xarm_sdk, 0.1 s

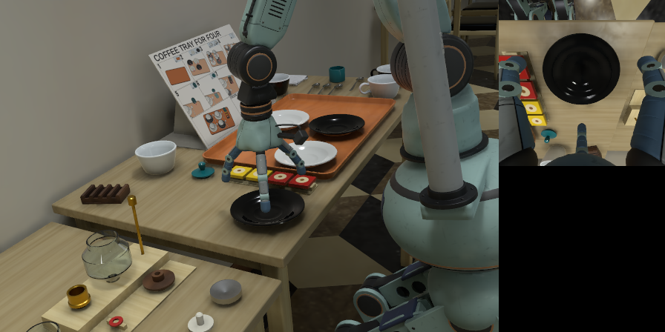R 235 198 832, 1 -1 -100, 50 87 0, 142, tips 0 -91 141, 79 46 141, -78 45 141. Base. Camera -252 1000 1305, 49 -77 -41, -86 -50 -11
arm.set_servo_cartesian([235.4, 197.6, 832.0, -179.9, 0.7, 150.1])
arm.set_gripper_position(850)
arm.move_thumb(0.0, -91.1, 141.0)
arm.move_index(79.2, 45.6, 141.4)
arm.move_middle(-78.3, 45.2, 141.0)
base.move(0.0, 0.0, 0.0)

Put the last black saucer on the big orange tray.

arm.set_servo_cartesian([235.4, 197.6, 825.0, -180.0, 0.7, 150.0])
arm.move_thumb(0.0, -91.9, 140.9)
arm.move_index(79.1, 45.6, 141.5)
arm.move_middle(-78.4, 45.3, 140.9)
